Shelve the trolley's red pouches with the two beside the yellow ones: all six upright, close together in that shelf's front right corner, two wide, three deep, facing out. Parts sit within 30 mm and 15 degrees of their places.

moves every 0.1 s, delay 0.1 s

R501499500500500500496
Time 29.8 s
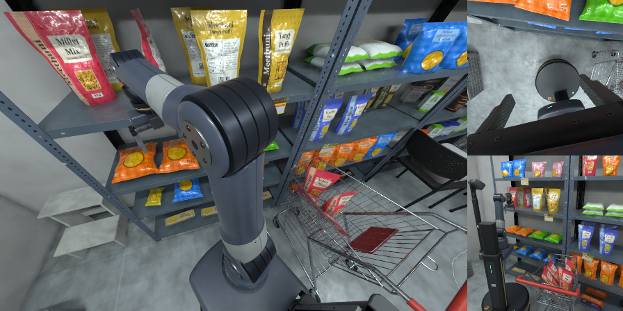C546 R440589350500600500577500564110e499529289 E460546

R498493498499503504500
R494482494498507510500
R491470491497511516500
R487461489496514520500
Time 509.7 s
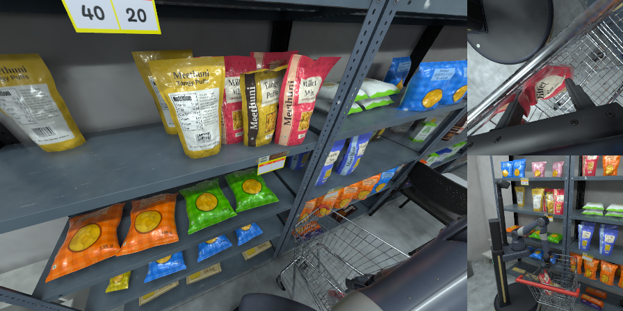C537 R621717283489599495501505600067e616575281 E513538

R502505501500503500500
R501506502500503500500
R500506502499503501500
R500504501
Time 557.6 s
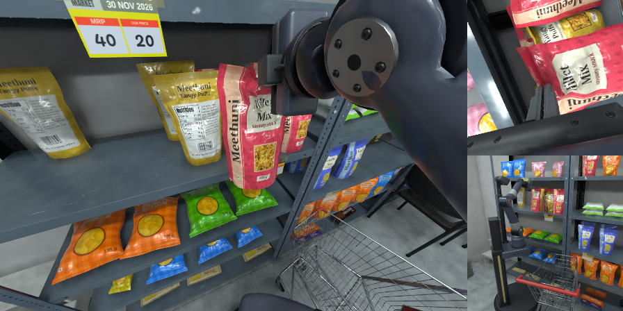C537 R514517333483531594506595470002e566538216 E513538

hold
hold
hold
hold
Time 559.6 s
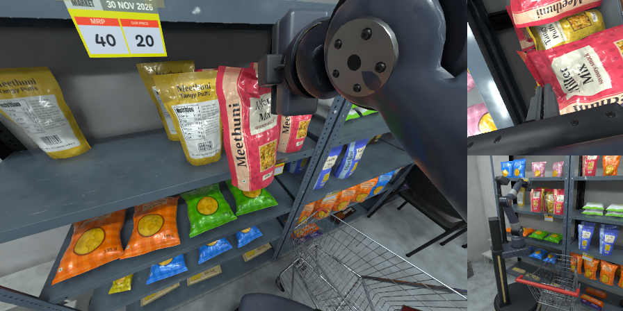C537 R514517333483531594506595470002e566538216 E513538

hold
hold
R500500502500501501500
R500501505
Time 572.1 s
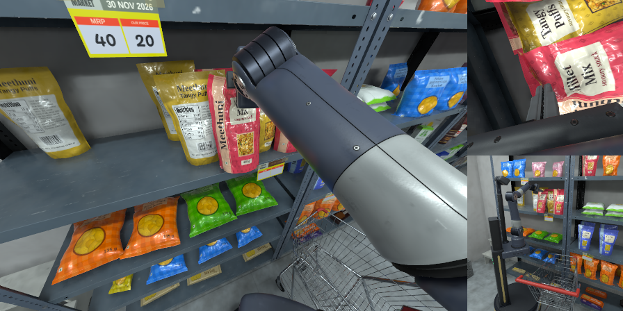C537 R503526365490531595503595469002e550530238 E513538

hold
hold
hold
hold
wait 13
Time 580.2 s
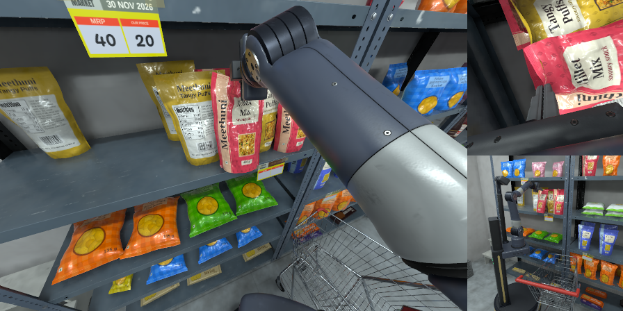C537 R504521364483532593506595469001e549530237 E513538

R503493498501497500500
R502495498500498500500
hold
hold
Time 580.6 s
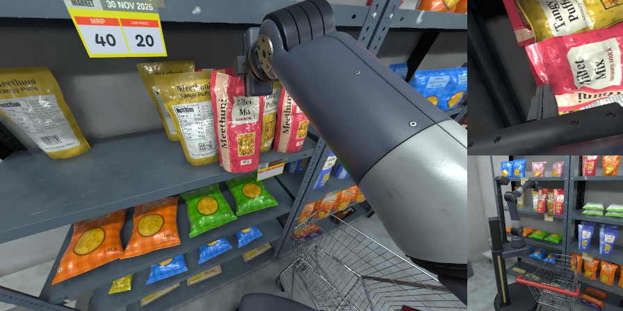C537 R504520364480531593507595469000e549530236 E513538

R501500500
hold
R501502499
R501504499
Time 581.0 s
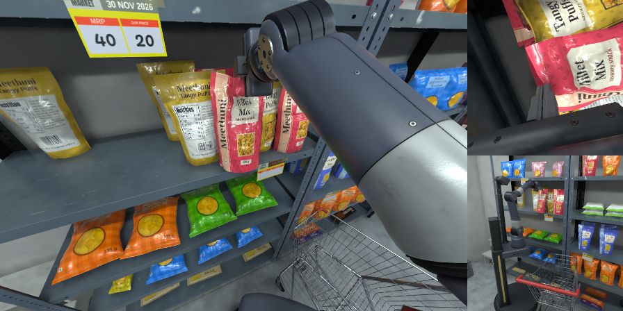C537 R504520364480531593507595469000e549530236 E513538

R501506499
R501507500
R501508500
R502508499
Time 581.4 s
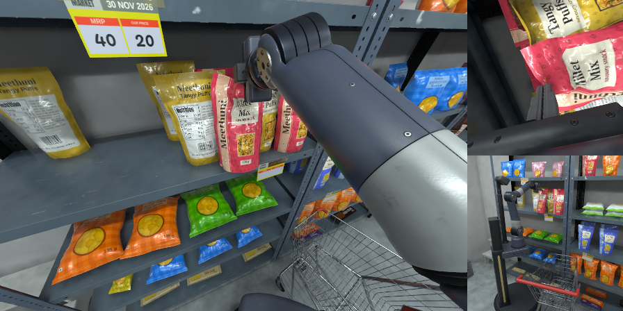C537 R504524364480531593507595470001e550530235 E513538

R502508499
R501507500
R501507500
R501505500
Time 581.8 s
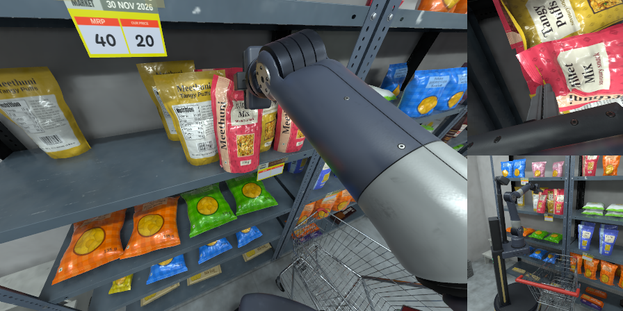C537 R504527364480531593507595470001e550530234 E513538

hold
hold
hold
hold
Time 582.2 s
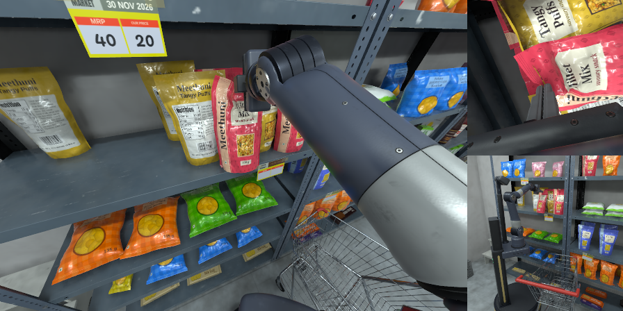C537 R504527364480531593507595470001e550530234 E513538

hold
hold
hold
hold
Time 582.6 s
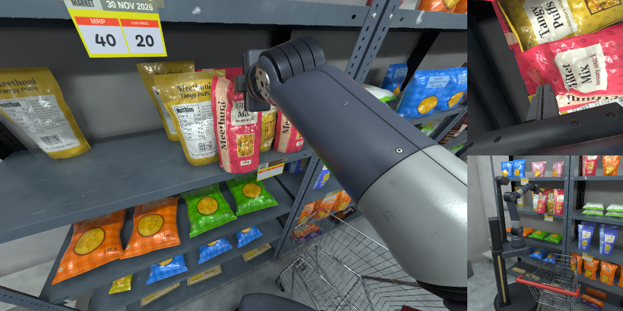C537 R504528364480531593507595470001e550530234 E513538

hold
hold
hold
hold
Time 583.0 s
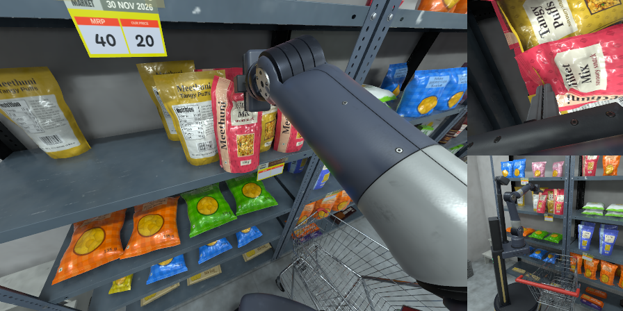C537 R504528364480531593507595470001e550530234 E513538

hold
hold
hold
hold
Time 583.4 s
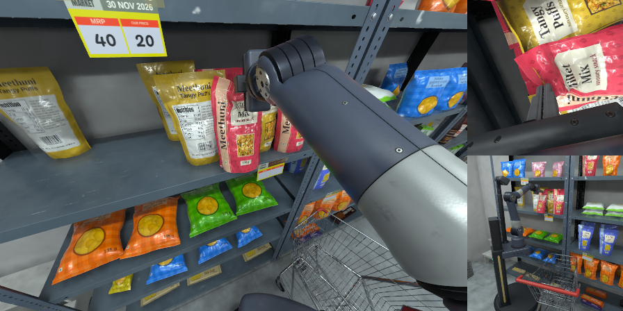C537 R504528364480531593507595470001e550530234 E513538

hold
hold
hold
hold
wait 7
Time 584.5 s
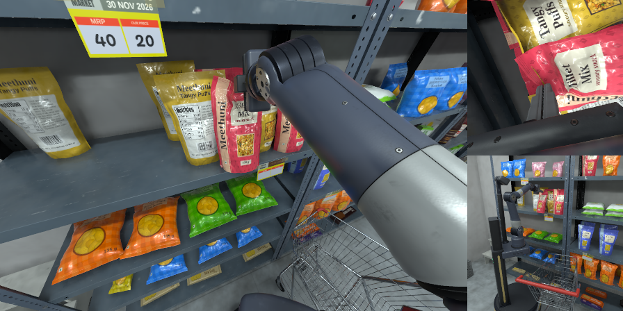C537 R504528364480531593507595470001e550530234 E513538

hold
hold
hold
hold
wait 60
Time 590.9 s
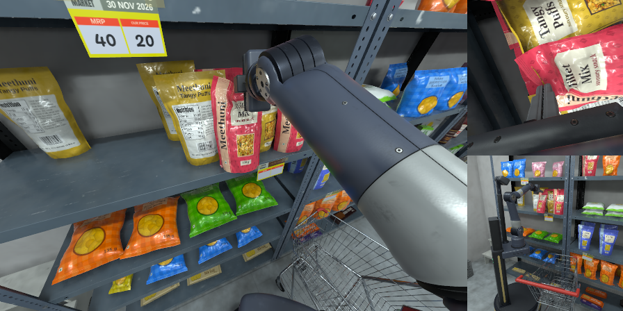C537 R504528364480531593507595470001e550530234 E513538

hold
hold
hold
hold
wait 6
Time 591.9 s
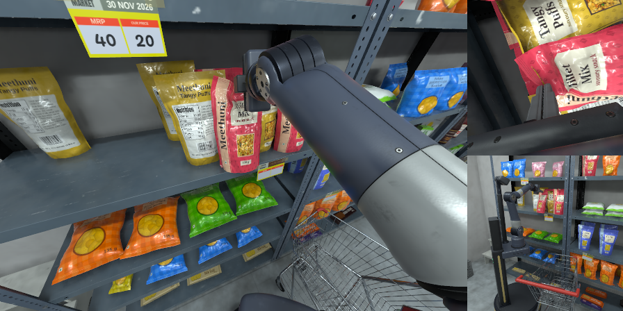C537 R504528364480531593507595470001e550530234 E513538

hold
hold
hold
hold
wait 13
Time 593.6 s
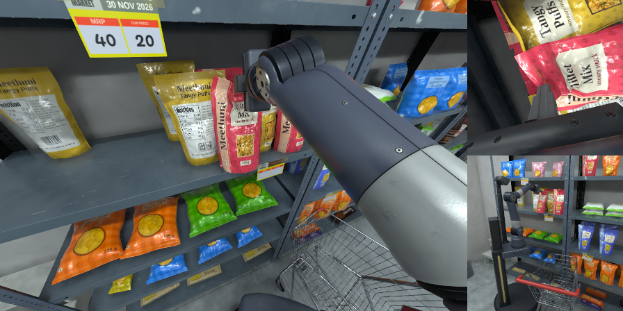C537 R504528364480531593507595470000e550530234 E513538

hold
hold
hold
hold
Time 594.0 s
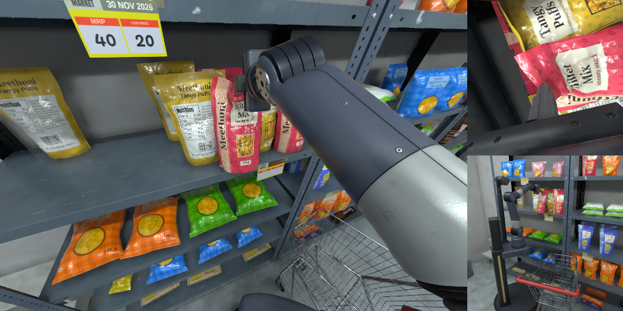C537 R504528364480531593507595470000e550530234 E513538

hold
hold
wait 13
R501500500500500500514
hold
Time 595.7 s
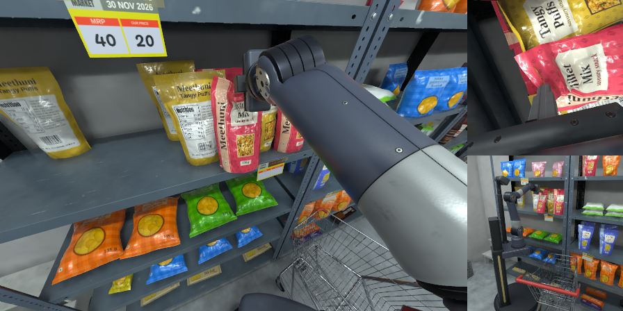C537 R504528364480531593507595470000e550530234 E513538

hold
hold
hold
hold
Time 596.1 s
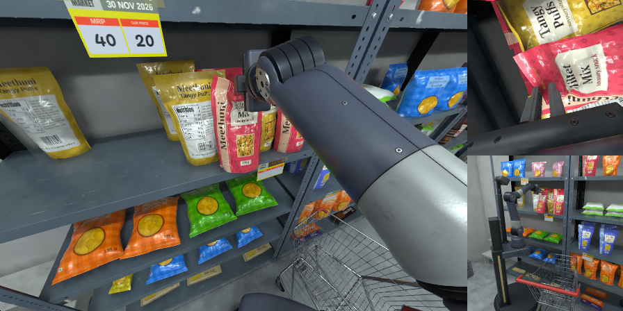C537 R505528364480531593507595470014e550530234 E513538

R502498495500500500506
R504495485
R506492477500500500540
R506491474500499500540
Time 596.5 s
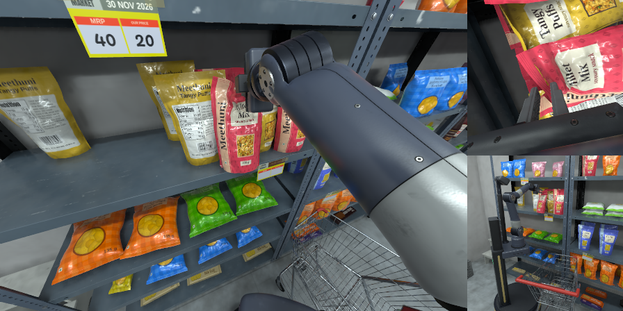C537 R505526359480531593507595470024e551531232 E513538

R507493472500498498537
R507497468501496493500
R507503468502493488500
R505514475502490483500
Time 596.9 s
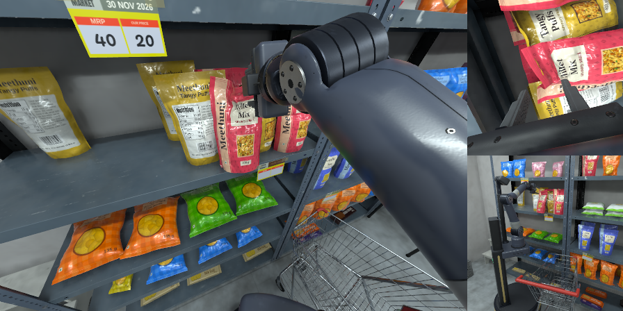C537 R508524346477531592515595472060e557534222 E513538

R502524484502489480500
R500529490502489479500
R500531494501488479500
R500533497501488478500
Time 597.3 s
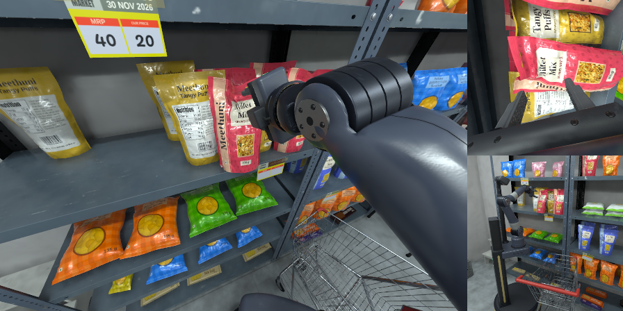C537 R509535340472535589547586480066e560538215 E513538

R500534499502488478500
R500534499502488479500
R500535499501488479500
R500536500502488479500
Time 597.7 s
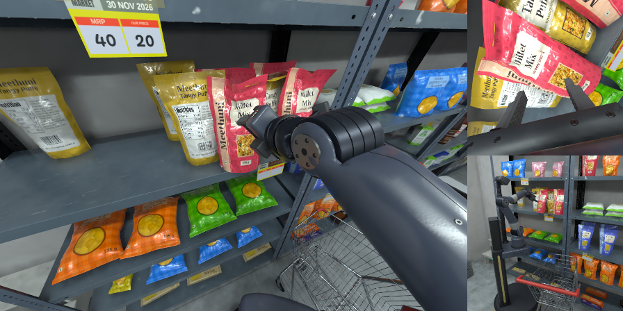C537 R509550339469542585574567494066e559539212 E513538

R501536501502488479500
R502536501502487479500
R503536501502487480500
R503536502502487480500
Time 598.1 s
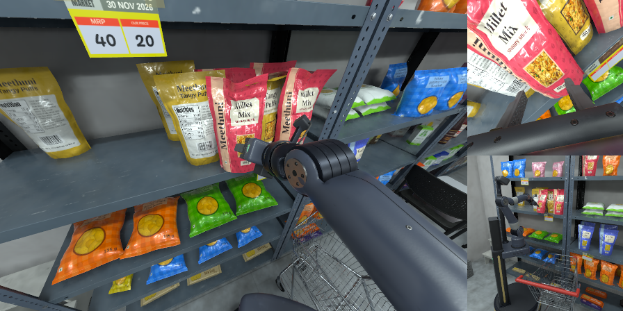C537 R509566339468549581591540512066e557538212 E513538

R503536502503487480500
R503535503503488480500
R503529503502489483500
R503523503502491486500
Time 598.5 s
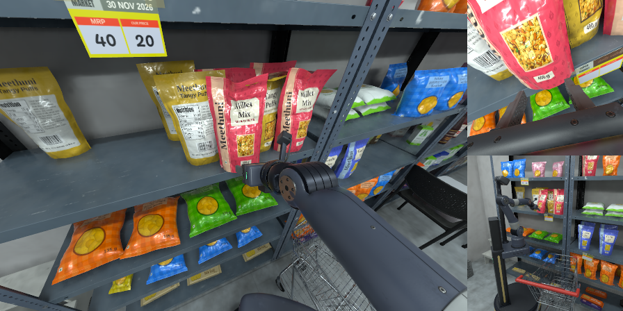C537 R510581340469555577595511531066e555537215 E513538

R502516502501494491500
hold
R501502500500500499500
hold
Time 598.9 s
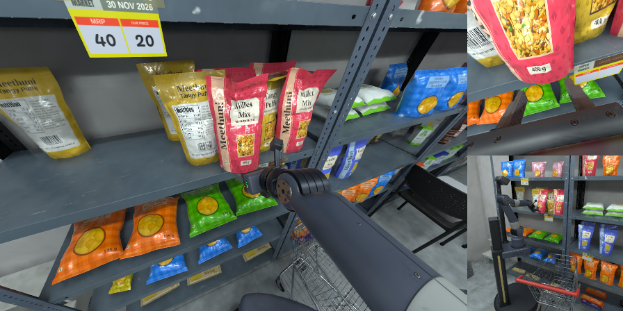C537 R510587341469557576593500538066e553535217 E513538

hold
hold
R498500506
R496500511
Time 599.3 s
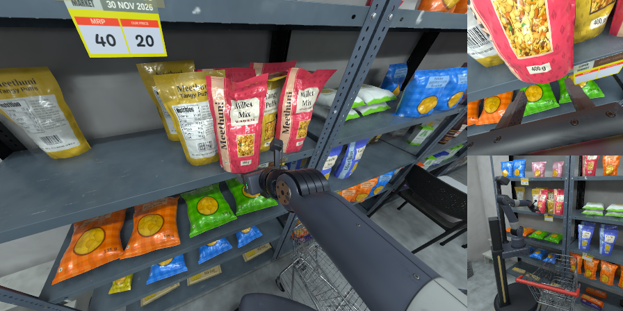C537 R510587342469557576593500537066e553535218 E513538

R495500514
R496499513
R497499511
R497500510
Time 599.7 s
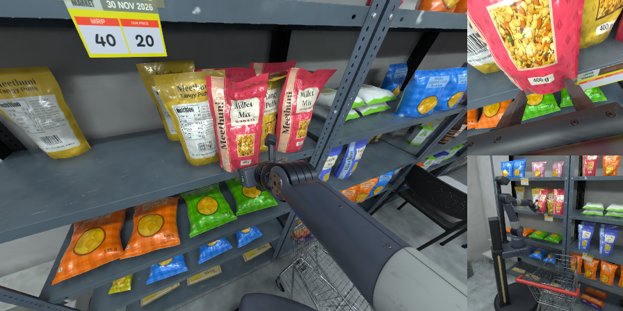C537 R508587347470558576593500537066e552533224 E513538

R497500510
R497500510
R497499509
R498499509
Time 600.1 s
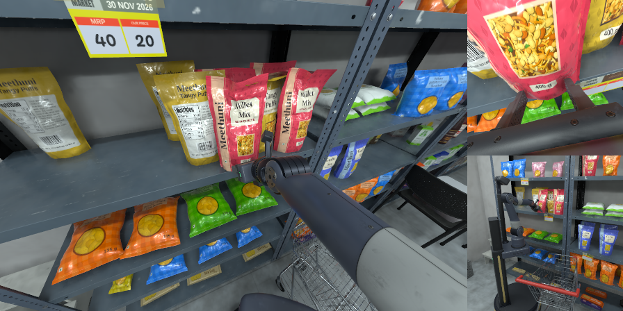C537 R506587351470558576593500537066e550532229 E513538

R498500509
R498500509
R498499508
R499498507
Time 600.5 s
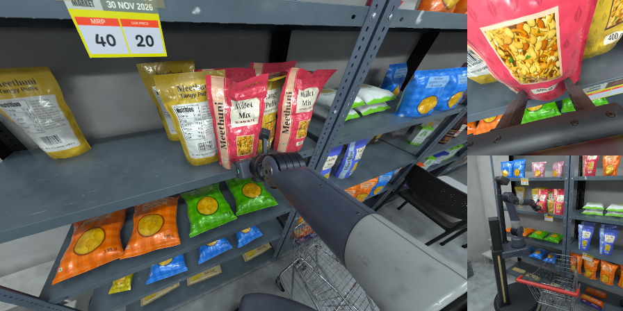C537 R506587354470558576593500537066e549531231 E513538

R500499506
R500499504
hold
hold
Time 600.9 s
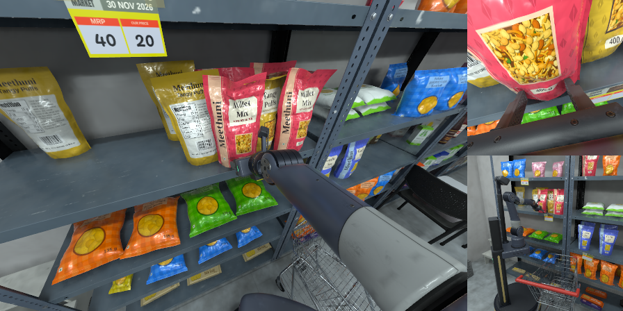C537 R505587356470558576593500537066e549530233 E513538

hold
hold
hold
hold
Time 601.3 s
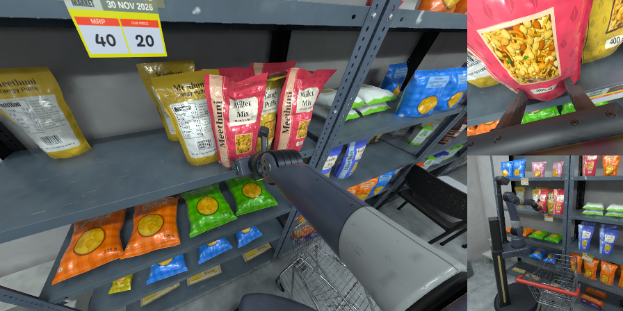C537 R505587356470558576593500537066e549530233 E513538

hold
hold
hold
hold
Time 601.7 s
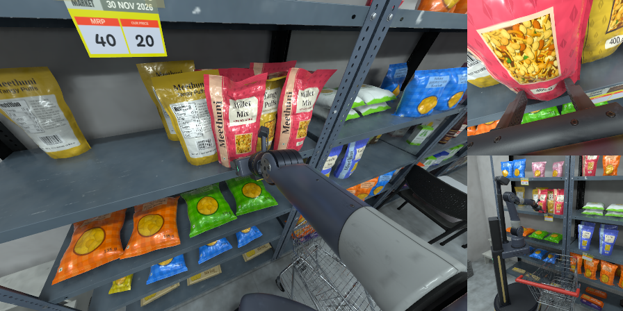C537 R505587356470558576593500537066e549530233 E513538

hold
hold
hold
hold
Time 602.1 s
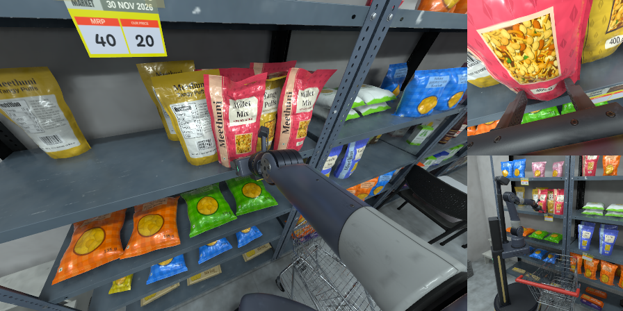C537 R505587356470558576593500537066e549530233 E513538

hold
hold
hold
hold
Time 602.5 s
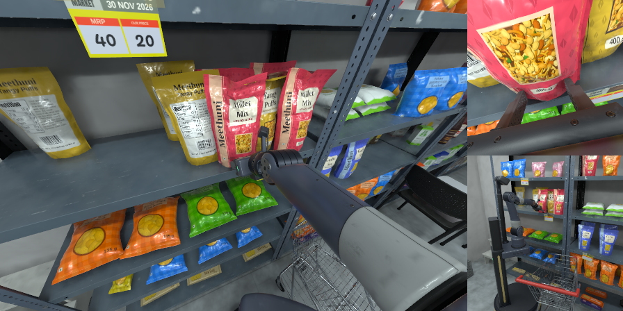C537 R505587356470558576593500537066e549530233 E513538

hold
R500500501500498500500
R500500502501496500500
R500499503501494501500
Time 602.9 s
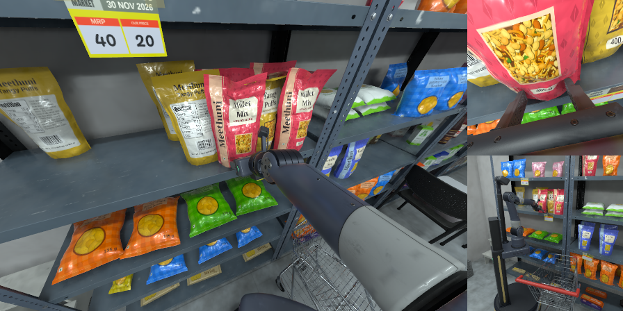C537 R505587356468558575592500540066e548530234 E513538

R499499503500493501500
R499499503500493500500
R499499503500493500500
R499499502501493500500
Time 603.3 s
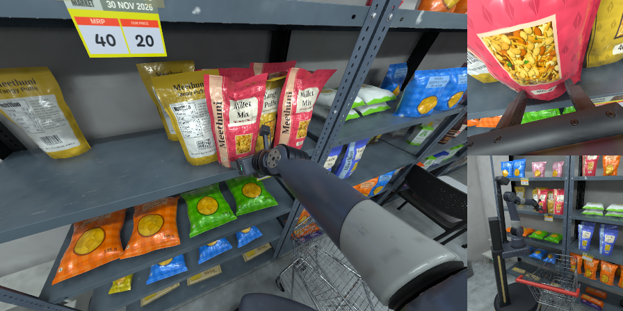C537 R505587357461558572588500548066e547530235 E513538

R499499502501494500500
R499499502500495500500
R499499502500496501500
hold
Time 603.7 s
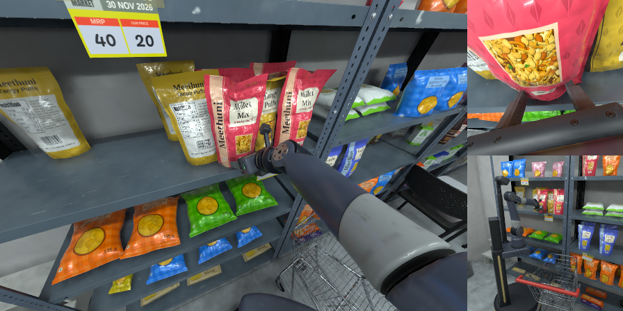C537 R504587358455557568584500555066e545530237 E513538

R500499500501499500500
hold
hold
hold
hold
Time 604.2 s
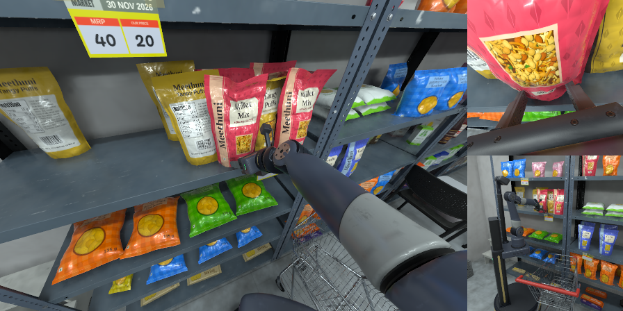C537 R504587358454557568583500555066e545530237 E513538

hold
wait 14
R499500501500497500500
R499500501499494500500
R499500501499493500500
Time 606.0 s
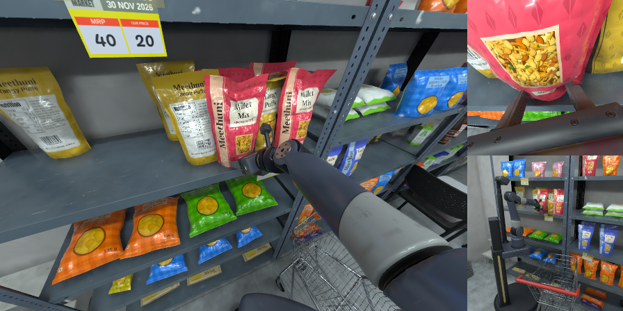C537 R504587358453557567582500558066e545530238 E513538

R499500501500493500500
R499500500500493500500
R500500500500494500500
hold
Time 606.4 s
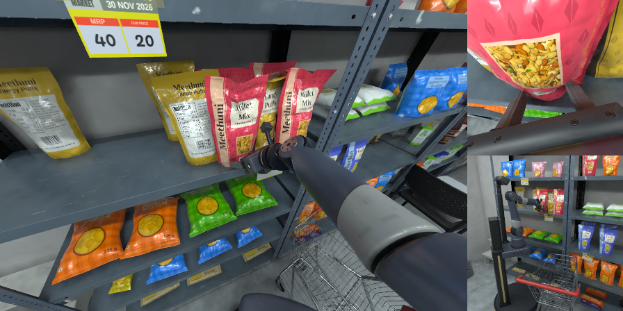C537 R504587358446558561575500566066e544529241 E513538

hold
R500500499501499500500
R501500498
R502499497
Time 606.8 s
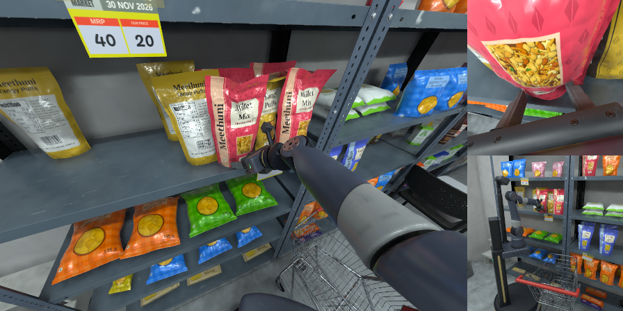C537 R504587357445557561574500567066e544529241 E513538

R503500496
R503500496
R503500495
R503500495
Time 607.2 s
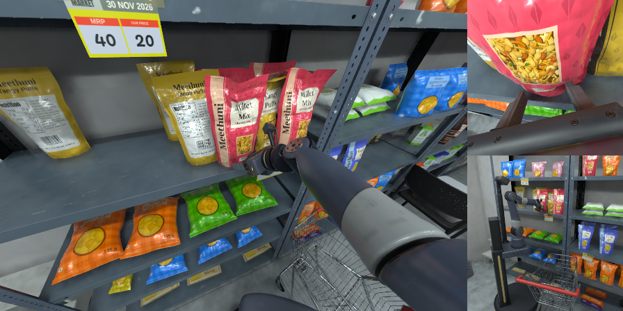C537 R505587356445557561574500567066e544529239 E513538

R503500495
R503499496
R503499496
hold
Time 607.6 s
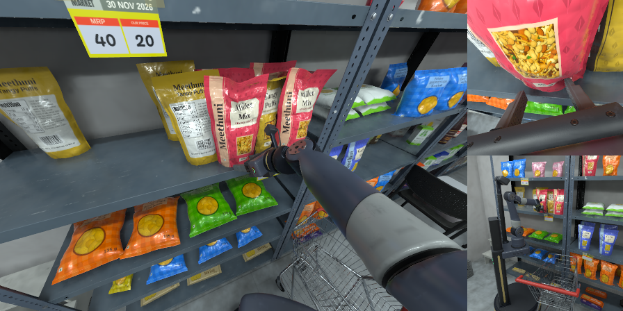C537 R506587354445557561574500567066e544530237 E513538

hold
R501500500
hold
hold
hold
